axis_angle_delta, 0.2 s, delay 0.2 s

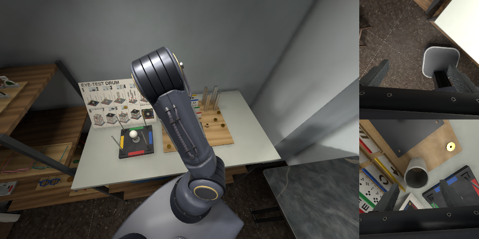R 442 -324 1012, 0 1 -100, -44 90 1, 76. L 423 331 1173, 0 0 -100, 0 -100 0, 110. Base. Head -42 52. Camera 28 -51 1601, 46 -41 -79, -67 -74 0

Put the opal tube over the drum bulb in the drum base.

right position: -0.1 -0.1 -0.8; rotation: -0.69 -0.36 -0.63 0.4
left position: 0.0 0.0 0.0
base: 0.0 0.0 0.0
